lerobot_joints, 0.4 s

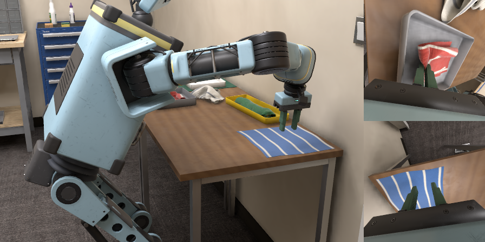R joints 136 35 -120 89 -69 65 -44, 565 -195 882, 0 14 -99, -100 0 0, 35. L joints 133 92 -126 79 -55 77 -21, 362 573 808, 3 -52 -85, 4 -85 52, 5. Torso joints 381. Base. Camera -175 -1351 1381, 28 90 -34, 95 -31 -1
{"right_j1.pos": 136.0, "right_j2.pos": 35.0, "right_j3.pos": -120.2, "right_j4.pos": 89.2, "right_j5.pos": -68.7, "right_j6.pos": 64.9, "right_j7.pos": -44.4, "right_grip.pos": 32, "left_j1.pos": 133.2, "left_j2.pos": 92.1, "left_j3.pos": -126.4, "left_j4.pos": 79.2, "left_j5.pos": -54.5, "left_j6.pos": 76.6, "left_j7.pos": -20.6, "left_grip.pos": 4, "t1.pos": 381.4, "forward.pos": 0.0, "left.pos": 0.0, "turn_left.pos": 0.0}

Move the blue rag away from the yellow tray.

{"right_j1.pos": 136.0, "right_j2.pos": 35.0, "right_j3.pos": -120.2, "right_j4.pos": 89.2, "right_j5.pos": -68.7, "right_j6.pos": 64.9, "right_j7.pos": -44.4, "right_grip.pos": 32, "left_j1.pos": 133.2, "left_j2.pos": 92.2, "left_j3.pos": -126.0, "left_j4.pos": 79.5, "left_j5.pos": -54.8, "left_j6.pos": 76.9, "left_j7.pos": -20.2, "left_grip.pos": 13, "t1.pos": 381.4, "forward.pos": -0.1, "left.pos": 0.0, "turn_left.pos": 0.0}
